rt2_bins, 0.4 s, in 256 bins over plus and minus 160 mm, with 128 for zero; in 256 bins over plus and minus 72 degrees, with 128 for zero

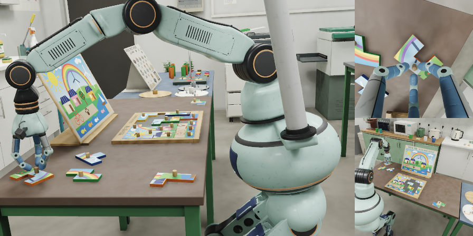R 590 222 35, 0 0 -100, 95 -31 0, 23, tips 0 -20 146, 17 10 147, -17 9 146. Base. Camera 96 1158 402, 10 -96 -26, -99 -9 -6

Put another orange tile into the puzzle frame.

0 128 128 123 128 128 128 213 128 128 128 128 128 128 128 128 128 128 128 128
